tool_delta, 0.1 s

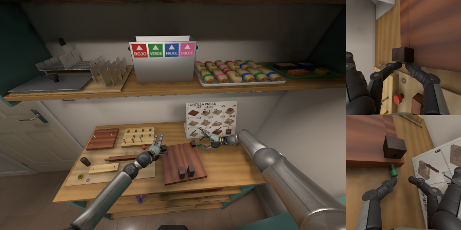R 223 753 536, -73 58 35, 1 -51 86, 24, tips 0 -23 146, 23 103 129, 0 19 146, -23 102 130. L -89 731 459, 28 67 69, 4 71 -70, 6, tips 0 13 145, 23 -102 129, 0 -10 146, -23 -99 133. Base. Head 0 41. Camera 797, 0 66 75, 100 0 0

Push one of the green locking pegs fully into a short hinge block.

R505499504500501500483t500508497i500500500m500500500r500502498 L501500500500500500503t500501500i500499500m500497501r500495495 B500500500
